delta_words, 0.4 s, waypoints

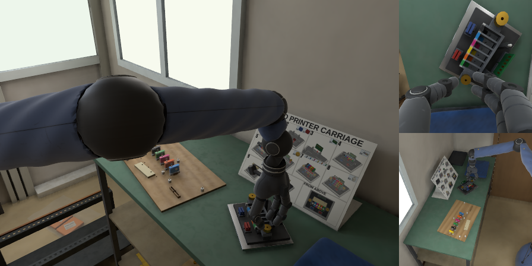R 196 648 663, 0 100 -1, 83 0 56, 27, tips 0 -26 177, 15 24 178, -15 24 178. Base. Camera 736, 0 47 88, 100 1 0

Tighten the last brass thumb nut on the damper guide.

R right 2 near 1 ccw 48 open 1t500500500i500499500m500501500 B500500500
